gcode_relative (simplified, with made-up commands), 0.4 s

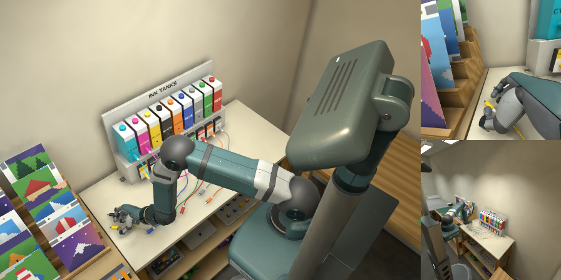R 577 307 24, 23 72 -66, 95 -31 0, 13, tips 17 27 107, 17 67 108, 7 43 74. Base. Camera -110 531 1197, 46 -50 -74, -73 -68 1

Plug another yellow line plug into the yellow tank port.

G91 G1 X9.2 Y6.4 Z-21.3 A0.1 B0.0 C-0.1 S16.0
M100 (thumb) 0.0 -1.0 0.0
M100 (index) 0.0 1.1 0.0
